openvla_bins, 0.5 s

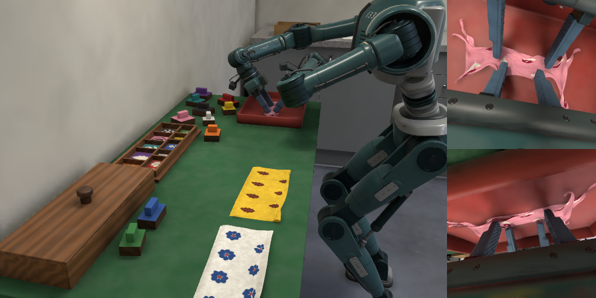R 166 -156 1541, 54 81 21, 23 -38 89, 71. L 198 -153 1534, -57 68 45, 25 -39 89, 45. Base. Camera 490, 0 -92 -40

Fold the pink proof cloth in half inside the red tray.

128 128 128 128 128 128 166 135 129 126 128 128 127 121 128 128 128
